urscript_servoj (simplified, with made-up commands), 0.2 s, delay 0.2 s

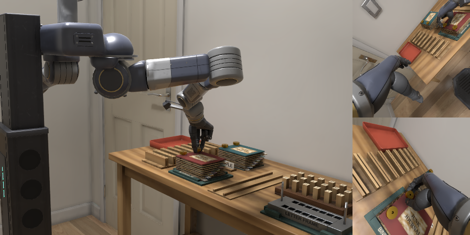R joints 36 96 -112 105 56 -42 60, 492 -70 75, 0 0 -100, 88 48 0, 19, tips 14 29 124, 24 62 125, 6 64 125, -10 43 56, -22 42 51. L joints 88 79 -45 131 98 -103 27, 307 276 259, -12 0 -99, -96 24 12, 96, tips 15 12 123, 21 -106 124, 4 -106 125, -13 -107 122, -28 -104 102. Torso joints 567. Base. Camera -396 -1170 443, 57 80 -18, 81 -58 2
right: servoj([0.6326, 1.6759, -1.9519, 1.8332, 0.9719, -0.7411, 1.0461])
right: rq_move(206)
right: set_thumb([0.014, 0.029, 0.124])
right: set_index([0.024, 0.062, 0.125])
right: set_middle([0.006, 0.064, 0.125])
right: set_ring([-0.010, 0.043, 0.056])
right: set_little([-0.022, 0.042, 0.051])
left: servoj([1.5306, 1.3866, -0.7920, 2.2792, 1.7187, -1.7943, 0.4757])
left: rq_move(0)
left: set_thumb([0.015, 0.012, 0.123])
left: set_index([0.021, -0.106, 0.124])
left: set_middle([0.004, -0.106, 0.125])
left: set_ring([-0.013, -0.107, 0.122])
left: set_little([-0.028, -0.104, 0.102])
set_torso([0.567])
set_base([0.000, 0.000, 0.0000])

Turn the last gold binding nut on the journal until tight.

right: servoj([0.3792, 1.5469, -1.8462, 1.7794, 0.8439, -1.4566, 1.8587])
right: rq_move(245)
right: set_thumb([0.016, 0.044, 0.120])
right: set_index([0.022, 0.055, 0.123])
right: set_middle([0.006, 0.055, 0.122])
right: set_ring([-0.010, 0.044, 0.056])
right: set_little([-0.021, 0.041, 0.052])
left: servoj([1.5311, 1.3834, -0.7959, 2.2809, 1.7143, -1.7931, 0.4745])
set_torso([0.568])
set_base([0.000, 0.000, -0.0001])
